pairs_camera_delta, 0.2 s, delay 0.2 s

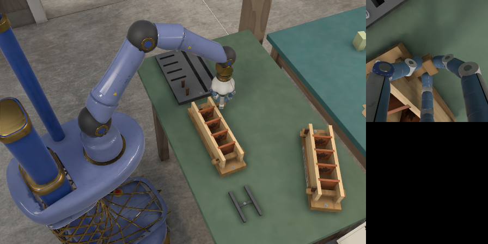R 158 -83 1417, 3 58 81, 81 47 -37, 17, tips 0 -16 145, 15 9 146, -14 9 145. Base. Camera 1153, -1 -59 -81

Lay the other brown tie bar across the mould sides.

position x=-6 y=+2 z=-2 rotation rx=+0.0 ry=-0.1 rz=+0.0 grip=-15 thumb thumb_x=+1 thumb_y=+21 thumb_z=-12 index index_x=-31 index_y=-19 index_z=-25 middle middle_x=+29 middle_y=-11 middle_z=-19 | base forward=+0 left=+0 turn_left=+0.0
